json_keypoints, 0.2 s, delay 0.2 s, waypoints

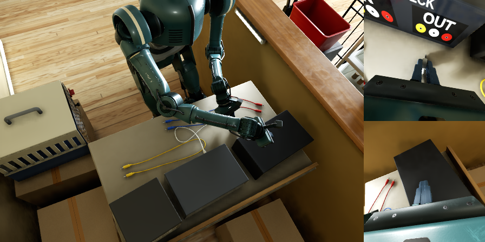R 637 58 900, 25 66 -71, 94 -35 0, 0. L 482 43 756, 70 1 -71, 2 -100 0, 12. Base. Camera 745 -549 1834, -35 33 -88, 60 80 6
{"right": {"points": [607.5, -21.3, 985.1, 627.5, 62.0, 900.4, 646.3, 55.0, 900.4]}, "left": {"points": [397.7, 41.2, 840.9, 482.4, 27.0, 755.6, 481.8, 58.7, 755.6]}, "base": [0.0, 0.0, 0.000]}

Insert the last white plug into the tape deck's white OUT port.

{"right": {"points": [607.6, -21.1, 985.3, 627.4, 61.8, 900.2, 646.1, 54.9, 900.2]}, "left": {"points": [402.2, 42.9, 851.6, 486.6, 34.6, 766.0, 486.2, 54.7, 766.1]}, "base": [0.1, 0.1, 0.000]}
